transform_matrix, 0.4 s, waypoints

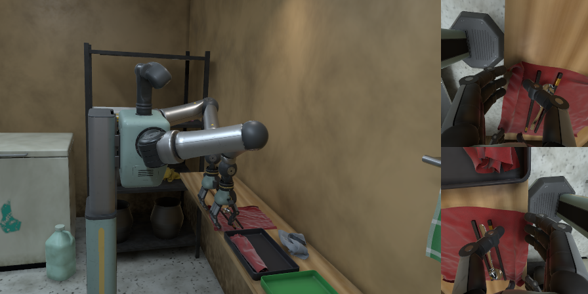R 369 -156 32, 0 0 -100, -100 -1 0, 34, tips 0 -27 145, 23 25 147, 0 25 147, -23 25 147. L 365 33 32, 0 0 -100, 100 1 0, 28, tips 0 24 144, 23 -22 146, 0 -22 146, -23 -22 146. Base. Camera -113 -1521 691, 30 93 -23, 95 -30 6
right matrix: 0.012 -1.000 -0.004 0.369 -1.000 -0.012 0.003 -0.156 -0.003 0.004 -1.000 0.032; gripper: 0.034; thumb: 0.000 -0.027 0.145; index: 0.023 0.025 0.147; middle: 0.000 0.025 0.147; ring: -0.023 0.025 0.147
left matrix: -0.007 1.000 0.004 0.365 1.000 0.007 -0.005 0.033 -0.005 0.004 -1.000 0.032; gripper: 0.028; thumb: 0.000 0.024 0.144; index: 0.023 -0.022 0.146; middle: 0.000 -0.022 0.146; ring: -0.023 -0.022 0.146
base: 0.000 0.000 0.000

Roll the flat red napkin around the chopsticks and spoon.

right matrix: 0.018 -1.000 0.005 0.370 -1.000 -0.018 0.013 -0.155 -0.013 -0.005 -1.000 0.022
left matrix: -0.007 1.000 0.004 0.366 1.000 0.007 -0.004 0.033 -0.004 0.004 -1.000 0.021; gripper: 0.027; index: 0.023 -0.022 0.147; middle: 0.000 -0.021 0.146
